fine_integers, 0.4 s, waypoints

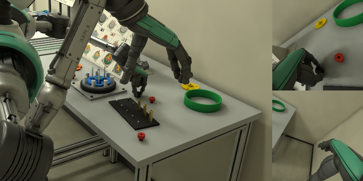R 343 -415 1213, 0 0 -100, 100 0 0, 96, tips 15 -12 123, 21 106 124, 4 106 125, -13 107 122, -28 104 102. L 557 215 868, 0 0 -100, -84 -54 0, 8, tips 15 -31 124, 16 -64 125, 6 -44 72, -10 -40 63, -21 -39 57. Base. Camera 88 -1000 1469, 32 85 -41, 94 -32 7
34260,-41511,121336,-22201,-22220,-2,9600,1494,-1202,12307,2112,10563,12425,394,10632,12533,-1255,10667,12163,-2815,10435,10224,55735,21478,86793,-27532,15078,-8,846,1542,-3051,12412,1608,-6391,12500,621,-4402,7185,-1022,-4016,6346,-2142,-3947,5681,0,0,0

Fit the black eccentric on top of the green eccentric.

34260,-41537,121350,-22202,-22221,-4,9600,1492,-1200,12307,2113,10562,12425,393,10631,12533,-1256,10666,12164,-2816,10434,10224,55658,21517,87359,-27532,15079,-9,0,1630,-3957,12213,1704,-5484,12299,625,-4412,6703,-1013,-4017,5876,-2102,-4026,5332,5,-18,1
